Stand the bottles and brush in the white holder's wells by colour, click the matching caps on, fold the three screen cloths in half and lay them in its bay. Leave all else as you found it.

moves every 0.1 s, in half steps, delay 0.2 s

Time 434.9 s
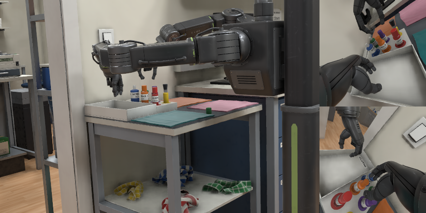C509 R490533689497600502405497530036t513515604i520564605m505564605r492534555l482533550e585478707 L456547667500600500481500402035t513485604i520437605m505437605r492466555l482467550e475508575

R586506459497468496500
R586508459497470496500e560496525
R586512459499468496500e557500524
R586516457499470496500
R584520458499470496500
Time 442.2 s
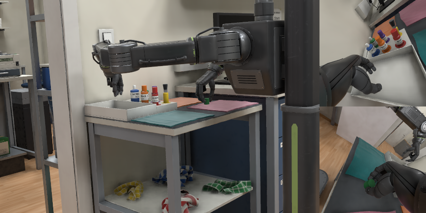C509 R544554662500600500406500466014t512524604i520552605m505550605r491536547l482535543e617489721 L456547667500600500481500402035t513485604i520437605m505437605r492466555l482467550e475508575

R449444544500534502500i499495498
R448446546500534502500t501510497m500495498
R447446544500534502500
R446446547500534500500i499495499e477468488
R446450547500534500500t501511497i499494499e473470487
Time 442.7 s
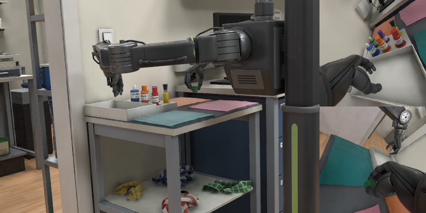C509 R533543672500600500401500489014t512524604i520552605m505550605r491536547l482535543e615483719 L456547667500600500481500402035t513485604i520437605m505437605r492466555l482467550e475508575

R442454550500532500500e471474487
R440462550502530502500e467482488
R439468552502526502500e463488489
R437476553502524502500e459494489
R435482555500522502500e459496489
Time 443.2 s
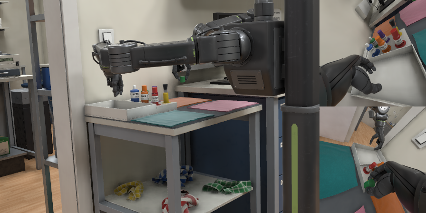C509 R520534682501600500401501511014t513524604i520552605m505550605r491536547l482535543e609478717 L456547667500600500481500402035t513485604i520437605m505437605r492466555l482467550e475508575

R435488557500520502500
R433494557500516502500
R433498557502514502500
R433500555502514502500
R435500555502516502500
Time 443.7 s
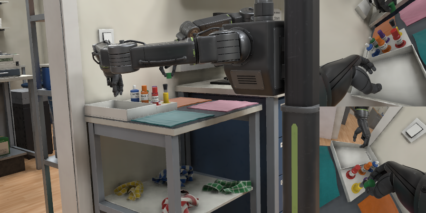C509 R506532693500600499403501524014t513524604i520552605m505550605r491536547l482535543e600478714 L456547667500600500481500402035t513485604i520437605m505437605r492466555l482467550e475508575

R433500555502516502500
R433500557500514502500
R433500557500514502500
R437500555500514502500
R442502550502514502500
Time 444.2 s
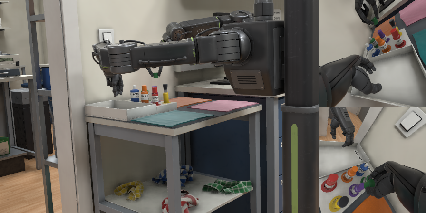C509 R492532705500600499406501534014t513524604i520552605m505550605r491536547l482535543e589482710 L456547667500600500481500402035t513485604i520437605m505437605r492466555l482467550e475508575

R451510542502512502500
R463522531
R477532521
R490536510502502502500
R499532504
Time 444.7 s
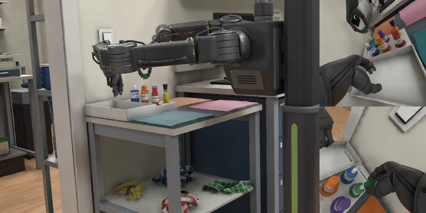C509 R482534713500600499409501541014t513524604i520552605m505550605r491536547l482535543e579486706 L456547667500600500481500402035t513485604i520437605m505437605r492466555l482467550e475508575

R502524500
R504516499
hold
hold
hold
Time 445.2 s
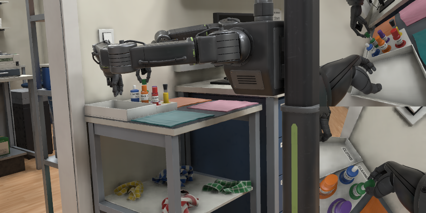C509 R481539714500600500409500542014t513524604i520552605m505550605r491536547l482535543e578489706 L456547667500600500481500402035t513485604i520437605m505437605r492466555l482467550e475508575

hold
hold
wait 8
R502498500500500502500
R502500500502500502500
R502500500503500504500
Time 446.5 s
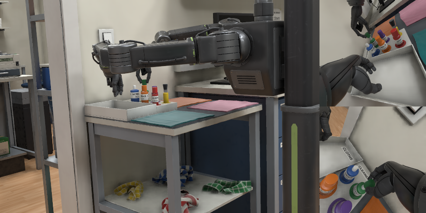C509 R481540714500600500409500542014t513524604i520552605m505550605r491536547l482535543e579489706 L456547667500600500481500402035t513485604i520437605m505437605r492466555l482467550e475508575

R504500499
R504498499503500504500
hold
R504498499503500504500
hold
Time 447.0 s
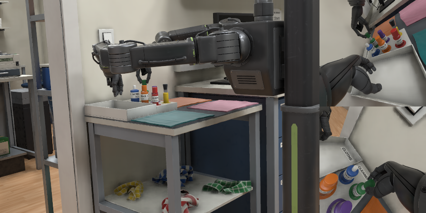C509 R481540714498600502409497542014t513524604i520552605m505550605r491536547l482535543e579489707 L456547667500600500481500402035t513485604i520437605m505437605r492466555l482467550e475508575

R502500500
R502500500502500502500
R502502500
R504504499
R504506499
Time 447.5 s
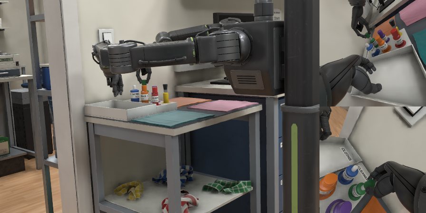C509 R481540714497600503409495542014t513524604i520552605m505550605r491536547l482535543e580488707 L456547667500600500481500402035t513485604i520437605m505437605r492466555l482467550e475508575

R504506499
R504506499
R502506500
R502508500i498493497
R502508500
